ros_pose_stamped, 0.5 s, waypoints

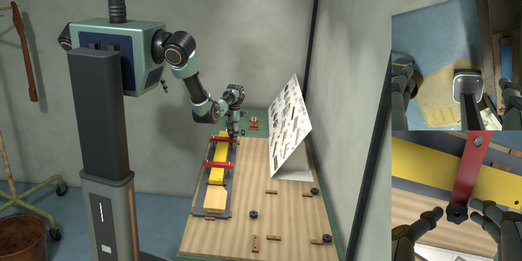R 529 -310 113, 0 0 -100, 83 56 0, 41, tips 0 -29 145, 12 28 147, -12 29 147. L 593 181 277, 0 0 -100, 0 -100 0, 126, tips 0 75 145, 12 -74 147, -12 -74 147. Base. Camera -1102 -833 936, 83 37 -42, 41 -91 0
right_pose: {position: {x: 0.5288, y: -0.3098, z: 0.1125}, orientation: {x: -0.470, y: -0.883, z: -0.002, w: 0.001}}
right_gripper: {position: 0.0406}
right_thumb: {thumb_x: 0.0000, thumb_y: -0.0293, thumb_z: 0.1453}
right_index: {index_x: 0.0115, index_y: 0.0281, index_z: 0.1468}
right_middle: {middle_x: -0.0115, middle_y: 0.0287, middle_z: 0.1471}
left_pose: {position: {x: 0.5934, y: 0.1810, z: 0.2774}, orientation: {x: -1.000, y: 0.001, z: 0.000, w: 0.000}}
left_gripper: {position: 0.1261}
left_thumb: {thumb_x: 0.0000, thumb_y: 0.0751, thumb_z: 0.1455}
left_index: {index_x: 0.0115, index_y: -0.0741, index_z: 0.1465}
left_middle: {middle_x: -0.0115, middle_y: -0.0741, middle_z: 0.1465}
base: {forward: 0.0000, left: 0.0000, turn_left: 0.000}

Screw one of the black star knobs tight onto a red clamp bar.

right_pose: {position: {x: 0.5294, y: -0.3103, z: 0.1118}, orientation: {x: 0.076, y: -0.997, z: 0.000, w: 0.002}}
right_gripper: {position: 0.0410}
right_thumb: {thumb_x: 0.0000, thumb_y: -0.0294, thumb_z: 0.1453}
right_index: {index_x: 0.0115, index_y: 0.0282, index_z: 0.1467}
right_middle: {middle_x: -0.0115, middle_y: 0.0293, middle_z: 0.1470}
left_pose: {position: {x: 0.5934, y: 0.1810, z: 0.2775}, orientation: {x: -1.000, y: 0.001, z: 0.000, w: 0.001}}
base: {forward: 0.0000, left: -0.0001, turn_left: 0.000}
